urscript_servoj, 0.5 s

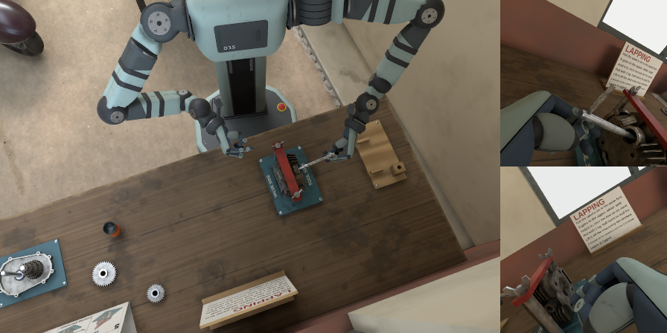R joints 50 45 57 131 -67 25 -70, 377 -14 101, 28 95 -17, 96 -29 -1, 0, tips 17 37 67, 15 40 104, 5 37 62, -8 34 55. L joints 118 77 13 123 -26 2 -22, 441 207 112, 19 -93 -30, -95 -26 19, 0, tips 12 -51 97, 19 -36 103, 4 -25 95, -9 -37 46. Torso joints 770. Base. Camera 834 -45 1335, -31 2 -95, 13 99 -2
servoj([0.8680, 0.7803, 0.9981, 2.2870, -1.1739, 0.4363, -1.2182]) # right
rq_move(255) # right
set_thumb([0.017, 0.037, 0.067]) # right
set_index([0.015, 0.040, 0.104]) # right
set_middle([0.005, 0.037, 0.062]) # right
set_ring([-0.008, 0.034, 0.055]) # right
servoj([2.0526, 1.3378, 0.2236, 2.1469, -0.4584, 0.0275, -0.3773]) # left
rq_move(255) # left
set_thumb([0.012, -0.051, 0.097]) # left
set_index([0.019, -0.036, 0.103]) # left
set_middle([0.004, -0.025, 0.095]) # left
set_ring([-0.009, -0.037, 0.046]) # left
set_torso([0.770])
set_base([0.000, 0.000, 0.0000])

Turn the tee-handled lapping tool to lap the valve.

servoj([0.8682, 0.7761, 1.0003, 2.2839, -1.1735, 0.4416, -1.2178]) # right
set_thumb([0.018, 0.037, 0.068]) # right
servoj([2.4469, 1.1119, 0.2472, 2.1356, 0.3169, -0.2118, 0.9039]) # left
set_thumb([0.019, -0.072, 0.082]) # left
set_index([0.014, -0.021, 0.094]) # left
set_middle([0.003, -0.023, 0.094]) # left
set_ring([-0.009, -0.036, 0.047]) # left
set_base([0.000, 0.000, -0.0001])
